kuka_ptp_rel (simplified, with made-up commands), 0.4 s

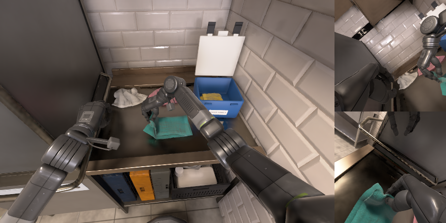R joints 53 1 -33 57 60 -81 -56, 545 29 938, 0 5 -100, 8 100 5, 0, tips 14 37 124, 21 53 126, 2 51 127, -12 47 122, -28 49 109. L joints 13 34 -24 137 -3 -67 40, 463 180 1072, 61 -5 -79, -78 7 -62, 18, tips 15 -30 124, 21 -63 125, 4 -64 125, -12 -64 122, -28 -66 109. Torso joints 381. Base. Head -6 46. Camera 73 -6 1475, 69 -7 -72, -10 -100 0

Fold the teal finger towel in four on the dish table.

R: PTP_REL {A1 -2.85, A2 3.86, A3 3.16, A4 4.27, A5 3.58, A6 -0.17, A7 -2.93}
L: GRIP(17.8)
